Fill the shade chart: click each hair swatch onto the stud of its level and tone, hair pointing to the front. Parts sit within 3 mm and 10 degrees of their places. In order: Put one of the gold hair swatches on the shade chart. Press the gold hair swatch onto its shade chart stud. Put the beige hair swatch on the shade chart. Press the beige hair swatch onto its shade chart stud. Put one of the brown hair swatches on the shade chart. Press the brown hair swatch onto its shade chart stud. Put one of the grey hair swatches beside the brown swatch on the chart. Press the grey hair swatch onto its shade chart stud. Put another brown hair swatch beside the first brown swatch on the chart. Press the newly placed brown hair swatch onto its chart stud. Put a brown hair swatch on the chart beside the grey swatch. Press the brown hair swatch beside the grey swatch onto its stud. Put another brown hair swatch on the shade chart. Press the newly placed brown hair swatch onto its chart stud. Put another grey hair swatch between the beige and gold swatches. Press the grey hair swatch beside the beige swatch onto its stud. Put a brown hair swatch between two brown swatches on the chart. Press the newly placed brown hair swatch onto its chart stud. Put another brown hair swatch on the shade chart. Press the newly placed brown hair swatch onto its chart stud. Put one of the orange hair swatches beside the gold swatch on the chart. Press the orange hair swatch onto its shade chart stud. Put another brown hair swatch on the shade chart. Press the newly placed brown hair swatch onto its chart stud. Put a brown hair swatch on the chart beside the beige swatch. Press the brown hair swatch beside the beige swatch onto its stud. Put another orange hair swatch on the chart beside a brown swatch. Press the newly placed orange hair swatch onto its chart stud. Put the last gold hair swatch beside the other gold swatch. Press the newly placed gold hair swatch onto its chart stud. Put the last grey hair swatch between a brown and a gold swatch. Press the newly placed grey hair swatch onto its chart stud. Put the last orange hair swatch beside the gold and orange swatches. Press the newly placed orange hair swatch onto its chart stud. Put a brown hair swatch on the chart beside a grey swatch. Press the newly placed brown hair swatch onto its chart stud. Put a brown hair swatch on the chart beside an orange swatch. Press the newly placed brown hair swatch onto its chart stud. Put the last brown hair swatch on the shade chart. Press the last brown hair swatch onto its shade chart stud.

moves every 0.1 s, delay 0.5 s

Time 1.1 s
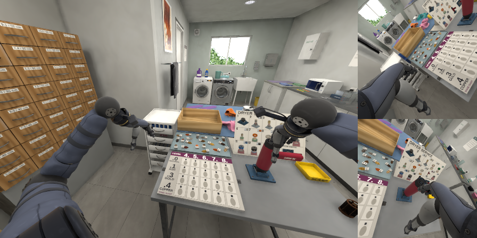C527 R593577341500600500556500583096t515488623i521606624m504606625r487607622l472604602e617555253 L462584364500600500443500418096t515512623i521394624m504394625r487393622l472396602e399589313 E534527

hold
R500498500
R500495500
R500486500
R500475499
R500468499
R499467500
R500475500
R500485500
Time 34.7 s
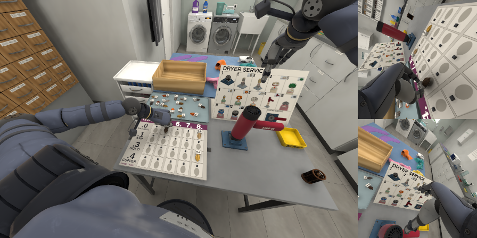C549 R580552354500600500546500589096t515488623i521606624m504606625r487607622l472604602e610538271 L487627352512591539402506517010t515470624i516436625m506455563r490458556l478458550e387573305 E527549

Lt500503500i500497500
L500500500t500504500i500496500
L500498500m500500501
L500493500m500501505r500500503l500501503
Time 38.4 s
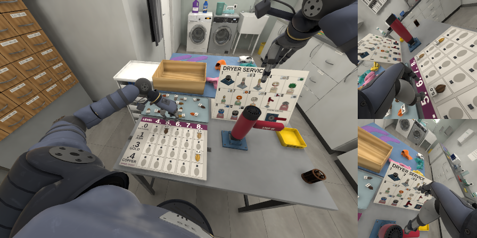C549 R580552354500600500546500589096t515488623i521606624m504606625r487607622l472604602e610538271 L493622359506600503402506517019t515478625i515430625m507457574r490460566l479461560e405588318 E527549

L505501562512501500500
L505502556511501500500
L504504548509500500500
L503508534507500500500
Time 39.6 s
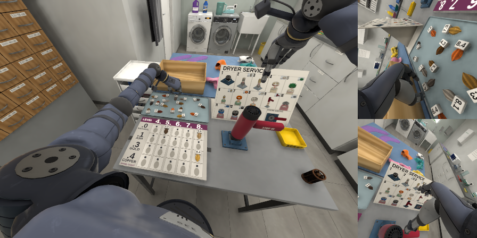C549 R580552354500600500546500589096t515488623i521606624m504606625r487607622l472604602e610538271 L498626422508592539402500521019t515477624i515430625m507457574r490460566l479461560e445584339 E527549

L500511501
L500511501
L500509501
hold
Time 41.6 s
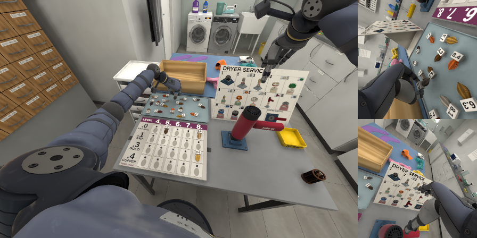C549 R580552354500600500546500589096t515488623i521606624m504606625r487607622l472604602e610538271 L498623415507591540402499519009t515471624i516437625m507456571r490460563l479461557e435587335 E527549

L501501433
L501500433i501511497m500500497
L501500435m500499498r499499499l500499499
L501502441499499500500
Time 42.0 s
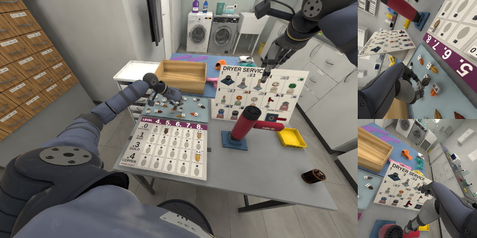C549 R580552354500600500546500589096t515488623i521606624m504606625r487607622l472604602e610538271 L499622385507591540402499518009t515470624i516436625m507456567r491460560l479461554e416591324 E527549

L501504449
L501508464m500499499r500499499l500499499
L500512478
L500512490
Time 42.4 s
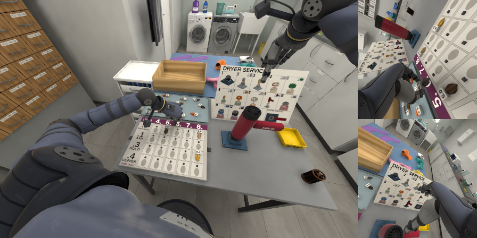C549 R580552354500600500546500589096t515488623i521606624m504606625r487607622l472604602e610538271 L499622356506591541402499517009t515470624i516436625m507456564r491459557l479460552e401588314 E527549

L500509496
L500505499
hold
hold
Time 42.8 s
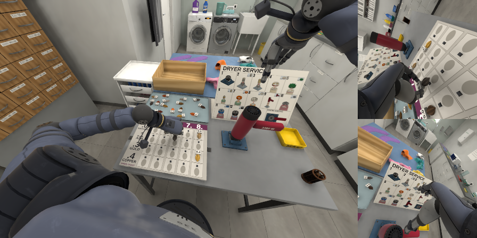C549 R580552354500600500546500589096t515488623i521606624m504606625r487607622l472604602e610538271 L499624336506591540401499516010t515470624i516436625m507455563r490458557l478459551e396586309 E527549

hold
L500502501499501499500
L500504502498502498500
L500505502498502499500
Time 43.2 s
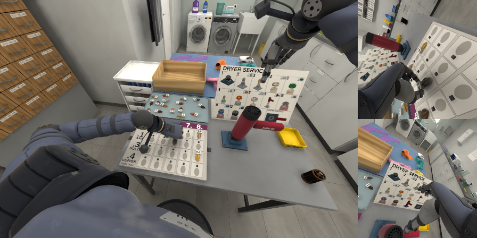C549 R580552354500600500546500589096t515488623i521606624m504606625r487607622l472604602e610538271 L499628334506592540401499516010t515470624i516436625m507455562r490458556l478459551e395587307 E527549

L500505500t501492498i501508498
L500504500t500497499i500503499
L500504500t500501500i500499500
Lt500502500i500498500
Lt500503500i500496500
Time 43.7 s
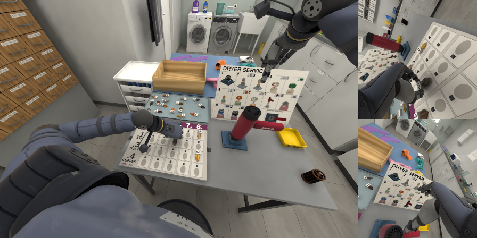C549 R580552354500600500546500589096t515488623i521606624m504606625r487607622l472604602e610538271 L499629335508592538402501518010t515470624i516436625m507455562r490458556l478459551e395587307 E527549

L500500500t500503500
L500498500t500503500
L500493500m500500501r500500501l500500501
L500488500i500498500m500501505r500500503l500501503
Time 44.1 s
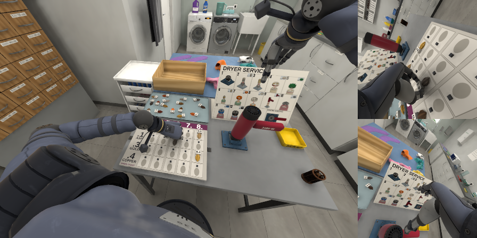C549 R580552354500600500546500589096t515488623i521606624m504606625r487607622l472604602e610538271 L499630335508592538402501519011t515472624i515436625m507455562r490458556l478459551e395587307 E527549

L501487500498500500500t500501500m500502507r500501503
L504489500493500500500m500502507r500502507l501502506
L508494501483499500500m499501507l500500504
L512498502475499501500l500500503
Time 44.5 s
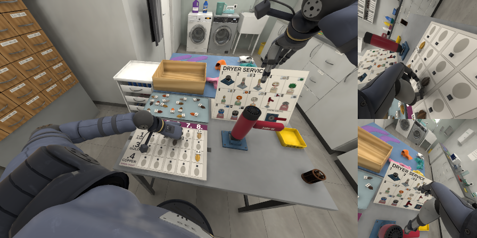C549 R580552354500600500546500589096t515488623i521606624m504606625r487607622l472604602e610538271 L499630335508592537402501519016t515475624i515432625m507455562r490458556l478459551e395587307 E527549

L512500502477500501500t500501501m500500502r500500502l500500502
L509503501483500500500m500499502r500500502
L505506500490500500500
L501508500l501500501
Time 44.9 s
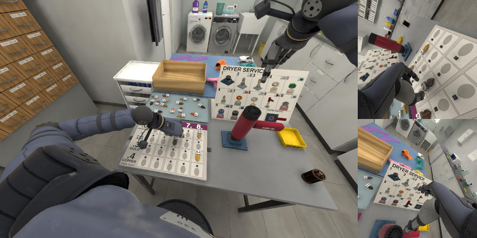C549 R580552354500600500546500589096t515488623i521606624m504606625r487607622l472604602e610538271 L500626335508594533402502519017t515476624i515430625m507457569r490459560l478460554e396586309 E527549

L499510500
L500513499l500501501
L500515500
L500517500
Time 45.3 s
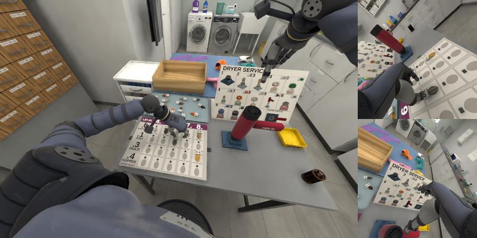C549 R580552354500600500546500589096t515488623i521606624m504606625r487607622l472604602e610538271 L504626334507600502402507516018t515477624i515430625m506457573r490460565l478460558e404592314 E527549

L500517500
hold
hold
L500511499
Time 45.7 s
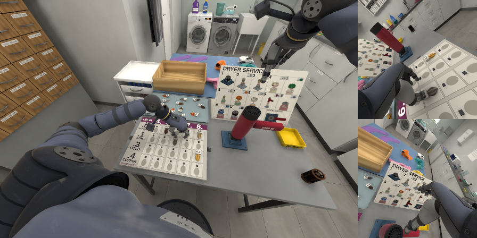C549 R580552354500600500546500589096t515488623i521606624m504606625r487607622l472604602e610538272 L505627335507600499402507516019t515477624i515430625m506456574r490460566l479461559e405593315 E527549

L500506499
L501501500
L500497500
L500493500
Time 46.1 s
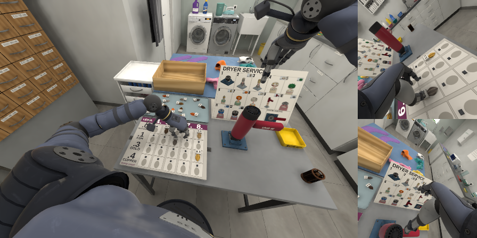C549 R580552354500600500546500589096t515488623i521606624m504606625r487607622l472604602e610538272 L505627335506600500401506516018t515476624i515430625m506456574r490460566l478461560e406593316 E527549

L501490501500499499500
L504489507500496499500
L508490515500493500500
L514494528500487501500
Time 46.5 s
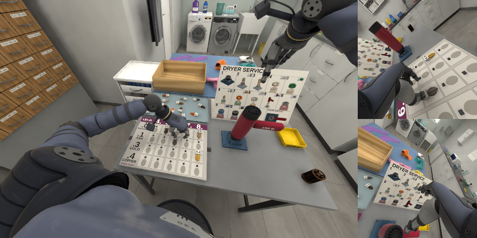C549 R580552354500600500546500589096t515488623i521606624m504606625r487607622l472604602e610538271 L505627334506600499402506516019t515477624i515430625m506456574r490460566l478461560e405593315 E527549

L520498540501480501500
L526500550501475502500
L530500556500472502500
L531500559500470502500
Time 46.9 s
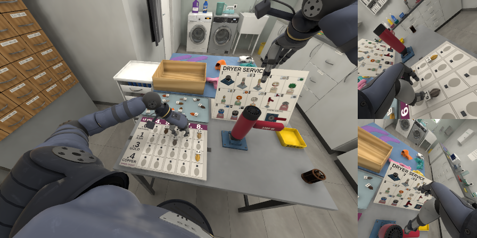C549 R580552354500600500546500589096t515488623i521606624m504606625r487607622l472604602e610538271 L505624335507600499401507515019t515477625i515430625m506456574r490460566l478461560e406592316 E527549

L531500560500470502500
L531500560500470502500
L530500559501470502500
L527501553501473501500
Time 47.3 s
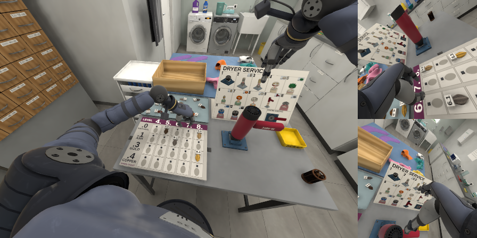C549 R580552354500600500546500589096t515488623i521606624m504606625r487607622l472604602e610538271 L514622352505600500401505486019t515477625i515430625m506456574r490460566l478461560e417596322 E527549

L523504545500477501500
L517508533501483501500
L510511521501490501500
L504511510501495500500
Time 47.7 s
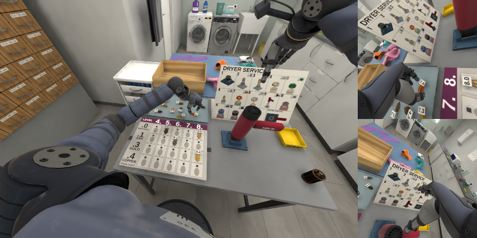C549 R580552354500600500546500589096t515488623i521606624m504606625r487607622l472604602e610538271 L527622378502600500417501445019t515477625i515430625m506456574r490460566l478461560e438597330 E527549

L501509503
hold
L500502500
hold
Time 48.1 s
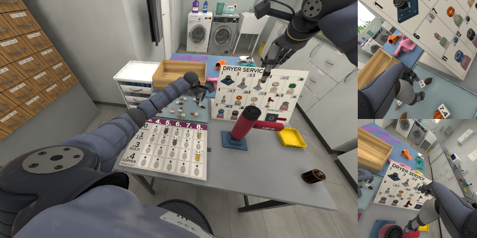C549 R580552354500600500546500589096t515488623i521606624m504606625r487607622l472604602e610538271 L537623398500600499440499420019t515477625i515430625m506456574r490460566l478461560e458594334 E527549

hold
L500505499
L500511498
L500512499
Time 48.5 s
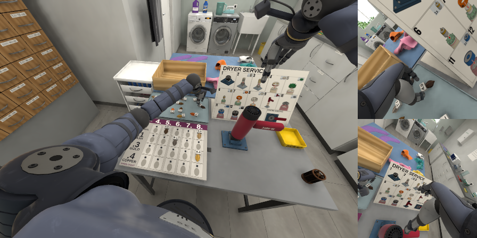C549 R580552354500600500546500589096t515488623i521606624m504606625r487607622l472604602e610538271 L538627400500600500444500417019t515477625i515430625m506456574r490460566l478461560e461594334 E527549

L500510500
hold
Lt500495500i500502501
Lt500494500i500503501
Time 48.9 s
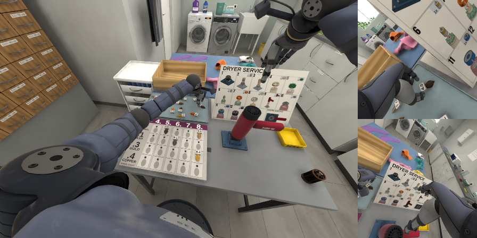C549 R580552354500600500546500589096t515488623i521606624m504606625r487607622l472604602e610538271 L538627400500600500443500418019t515477625i515430625m506456574r490460566l478461560e460595334 E527549

Lt500494499i500504500
Lt500494500i500507500
L500498500t500495500i500506500
L500493500t500501500i500501500
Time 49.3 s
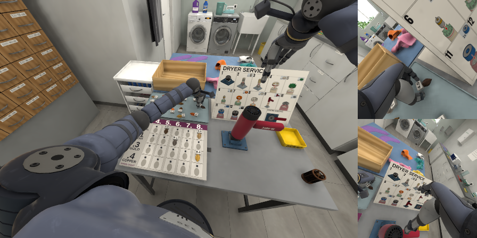C549 R580552354500600500546500589096t515488623i521606624m504606625r487607622l472604602e610538271 L538632400500600500443500418019t515477625i515430625m506456574r490460566l478461560e460596333 E527549

L499488499t500496498i500505498m500500499
L494482496500503500500t501492497i501509497m500500497r500500497l501499498
L487478492500506500500t501488497i501511497l501499497
L476482484500511500500m500500497r500500497
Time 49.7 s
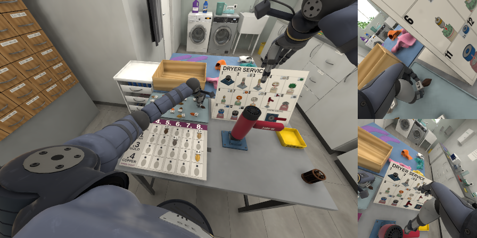C549 R580552354500600500546500589096t515488623i521606624m504606625r487607622l472604602e610538271 L538632400500600500443500418011t515471624i515433626m506456574r490460566l478461560e460596333 E527549

L466489477500517500500t501488497i502511497m500500497r500500497l501500497
L458495472499521500500m500500497r500500497
L452498468499523500500m500500497l500500498
L450501466499525500500m500500497r500500497l500500498e440495484
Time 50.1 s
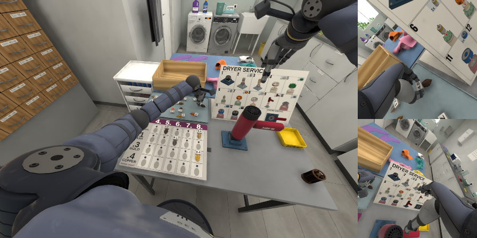C549 R580552354500600500546500589096t515488623i521606624m504606625r487607622l472604602e610538271 L537627399500600500442500419010t515471624i515435625m506456574r490460565l478461559e459595334 E527549

L450501465499526500500
L449500466499525500500t501489497m500500497r500499497l500499498
L449500466499525500500
L450500466499525500500m500500497l500499498
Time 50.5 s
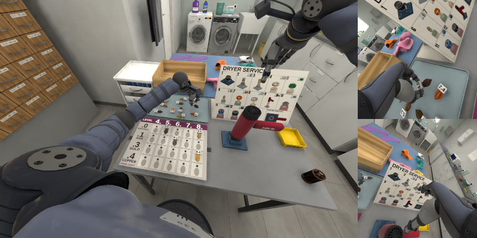C549 R580552354500600500546500589096t515488623i521606624m504606625r487607622l472604602e610538271 L524622390500600501425500434009t515470624i516435625m506456570r490460561l479460556e442596332 E527549

L451500467499525500500m500500497r499499499
L455501470499522500500
L462504474499519500500
L473509482499514500500m500499500r500499499l500499499
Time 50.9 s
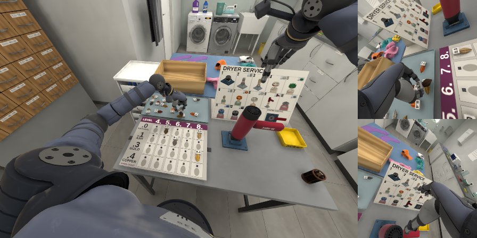C549 R580552354500600500546500589096t515488623i521606624m504606625r487607622l472604602e610538271 L502622375500600501406500466009t515470624i516435626m506456567r491460559l479460553e416593324 E527549

L483512489499509500500
L491512495499504500500
L497509498
L500505499
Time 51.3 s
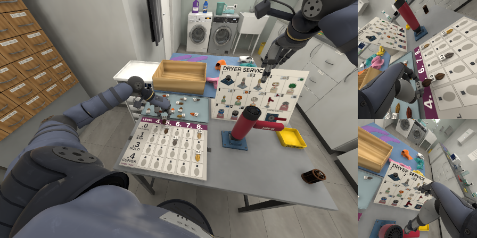C549 R580552354500600500546500589096t515488623i521606624m504606625r487607622l472604602e610538271 L483622363500600501400500498009t515470624i516435625m506456563r490459557l478459552e397582313 E527549

hold
L500500500
hold
hold
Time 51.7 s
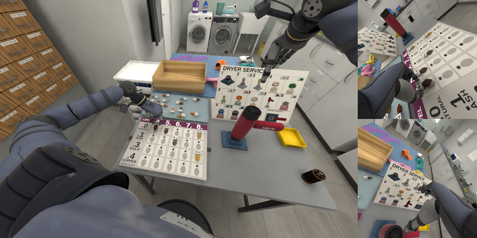C549 R580552354500600500546500589096t515488623i521606624m504606625r487607622l472604602e610538271 L472626355500600500401500516009t515470624i516435625m506455563r490458556l478458551e392578309 E527549

L499502500499500500500
L498504501498499500500
L498506501
L499506500t501492498i501508498r500499500
L500504499t500497499i500503499
L500503499t500501500i500499500r500501500
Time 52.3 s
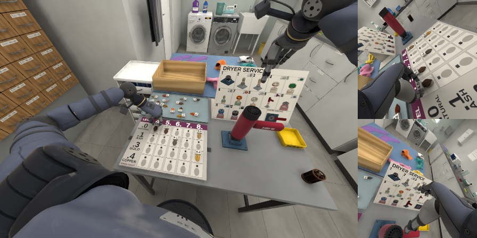C549 R580552354500600500546500589096t515488623i521606624m504606625r487607622l472604602e610538271 L472628355500600500401500516009t515470624i516435625m506455563r490458556l478458551e392578309 E527549

L500502500t500502500i500498500r500501500
Lt500503500i500497500
L500500500t500504500i500496500
L500498500t500505500i500496500m500501505r500501502l500501504
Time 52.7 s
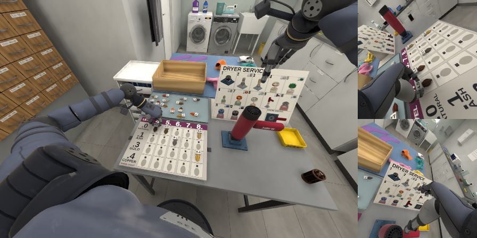C549 R580552354500600500546500589096t515488623i521606624m504606625r487607622l472604602e610538271 L472630355500600498401501515009t515469624i516435626m506455563r490458556l478458551e392579309 E527549

L500492500i500498500m500500506r500501506l500501503
L500488499m500500506r500501505l501502506
L501488499500500499500m500500506l500500503
L504490500m500500502r500500502l500500503
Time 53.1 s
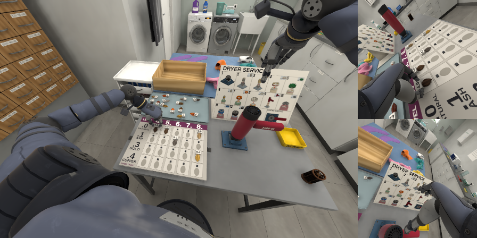C549 R580552354500600500546500589096t515488623i521606624m504606625r487607622l472604602e610538271 L472631355500600498401500515013t515472624i516433626m506455563r490458556l478458551e392579309 E527549

L509494499500501497500i499500500m500500502r500500502l500500502
L513498497500501496500m500500502
L511501497501501496500r500500502
L508504498501501497500r500500502l500500501
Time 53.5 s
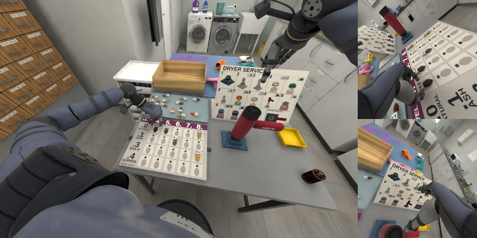C549 R580552354500600500546500589096t515488623i521606624m504606625r487607622l472604602e610538271 L472628355500600498401500515019t515476624i516429626m506455568r490460561l478460554e392578309 E527549

L505507498m500501501r500500502
L502508499m500501501r500500502
L500509500l501501501
L500513500
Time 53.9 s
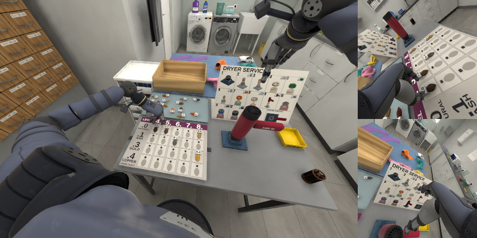C549 R580552354500600500546500589096t515488623i521606624m504606625r487607622l472604602e610538271 L475625355504600498401504516019t515476624i515429626m506456572r490460563l478460558e392579309 E527549

L500516500
L500518500
hold
Lt499501502
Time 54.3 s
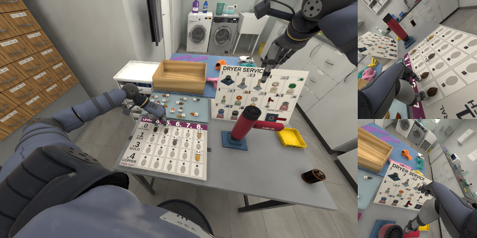C549 R580552354500600500546500589096t515488623i521606624m504606625r487607622l472604602e610538271 L478627354506600499402507517019t515477624i515429626m507457574r490460565l478460559e393581309 E527549

Lt499502502
hold
Lt499502502
L500512500
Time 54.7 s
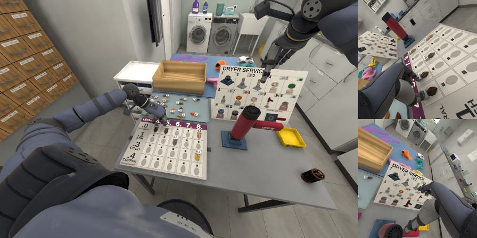C549 R580552354500600500546500589096t515488623i521606624m504606625r487607622l472604602e610538272 L477628355505600500402505517018t515476623i515429626m507457574r490460566l479461559e394582310 E527549

L500506500t499503502
L500502500
L500498500
L499494500
L499490500500499499500t499501500
L500489504499496499500t500499499
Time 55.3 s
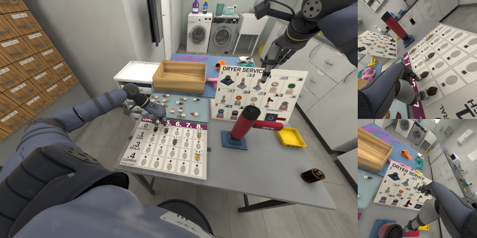C549 R580552354500600500546500589096t515488623i521606624m504606625r487607622l472604602e610538272 L477627355505600500402505517017t515475624i515429626m507457574r490460566l479461559e394582311 E527549

L500490511499492500500
L499494521498486501500
L499498529496480501500
L499501536495474501500
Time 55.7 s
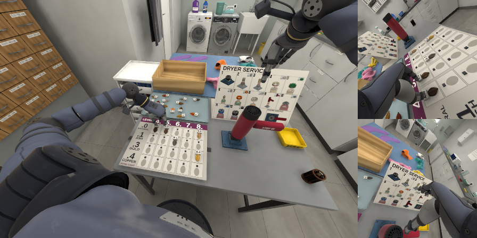C549 R580552354500600500546500589096t515488623i521606624m504606625r487607622l472604602e610538271 L477626354506600499402506517020t515478626i515429626m507457574r490460566l479461559e393581309 E527549

L498501542495470501500
L498500544495469500500
L498500544495469500500
L497500543495469499500
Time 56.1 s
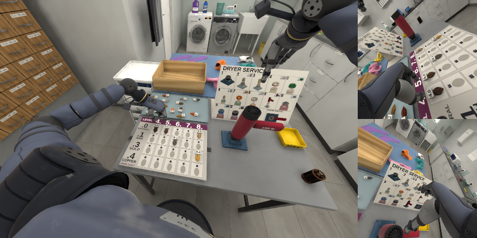C549 R580552354500600500546500589096t515488623i521606624m504606625r487607622l472604602e610538271 L477622358506600498401506508019t515477625i515429626m507457574r490460566l479461559e394580310 E527549

L497500542495469499500
L497501538496471499500
L498504533497476498500
L499508524498483498500
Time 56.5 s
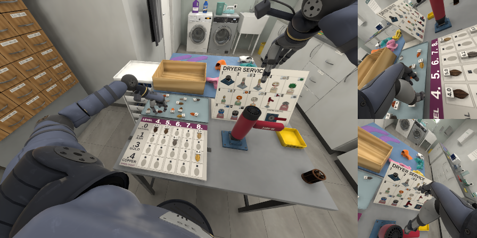C549 R580552354500600500546500589096t515488623i521606624m504606625r487607622l472604602e610538271 L477622376508599492408504462019t515477625i515429626m507457574r490460566l479461559e398583314 E527549

L499512514499489499500
L499512506500494500500
L500509502
L500504500
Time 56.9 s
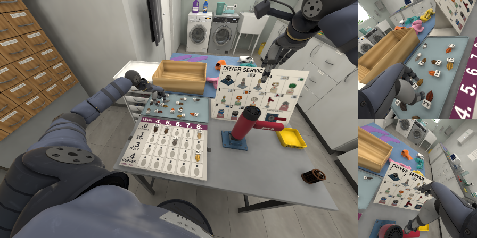C549 R580552354500600500546500589096t515488623i521606624m504606625r487607622l472604602e610538271 L475622394514598488434500425019t515477625i515429626m507457574r490460566l479461559e405586319 E527549

hold
hold
hold
L500505500
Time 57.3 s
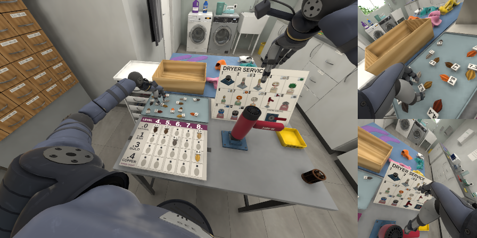C549 R580552354500600500546500589096t515488623i521606624m504606625r487607622l472604602e610538271 L475626402518598489448500414019t515477625i515429626m507457574r490460566l479461559e409588321 E527549

L500510500
L501512500
L501510500
L500506499
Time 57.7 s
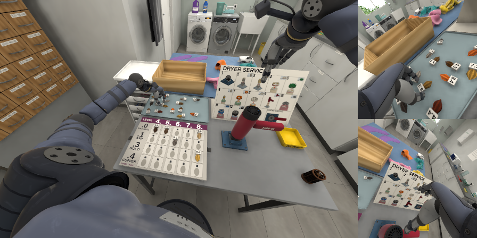C549 R580552354500600500546500589096t515488623i521606624m504606625r487607622l472604602e610538271 L475627402518598489449500414019t515477625i515429626m507457574r490460566l479461559e409589321 E527549

Lt500494500i500505500
Lt500493500i500506500
L501498500i500506500
Lt500494500i500506500
